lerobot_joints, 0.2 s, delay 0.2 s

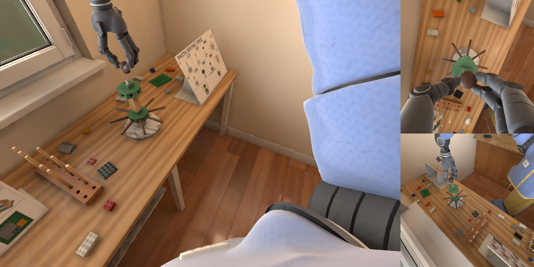R joints 130 12 -127 89 -64 39 -70, 824 -22 352, -1 -1 -100, -59 -80 1, 25, tips 0 -25 176, 15 25 177, -15 19 178. Torso joints 586. Base. Camera 128 -35 688, 59 -26 -76, -40 -91 0
{"j1.pos": 129.6, "j2.pos": 12.1, "j3.pos": -127.1, "j4.pos": 89.3, "j5.pos": -63.8, "j6.pos": 38.8, "j7.pos": -70.2, "grip.pos": 16, "thumb_x.pos": 0.0, "thumb_y.pos": -25.0, "thumb_z.pos": 176.1, "index_x.pos": 15.2, "index_y.pos": 24.9, "index_z.pos": 177.5, "middle_x.pos": -15.2, "middle_y.pos": 19.5, "middle_z.pos": 177.8, "t1.pos": 586.1, "forward.pos": 0.0, "left.pos": 0.0, "turn_left.pos": 0.0}

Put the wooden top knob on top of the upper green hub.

{"j1.pos": 129.6, "j2.pos": 11.8, "j3.pos": -127.0, "j4.pos": 88.9, "j5.pos": -63.9, "j6.pos": 39.0, "j7.pos": -70.3, "grip.pos": 6, "thumb_x.pos": 0.0, "thumb_y.pos": -11.6, "thumb_z.pos": 171.8, "index_x.pos": 15.2, "index_y.pos": 11.0, "index_z.pos": 172.5, "middle_x.pos": -15.2, "middle_y.pos": 11.4, "middle_z.pos": 175.2, "t1.pos": 586.1, "forward.pos": 0.1, "left.pos": 0.1, "turn_left.pos": 0.0}
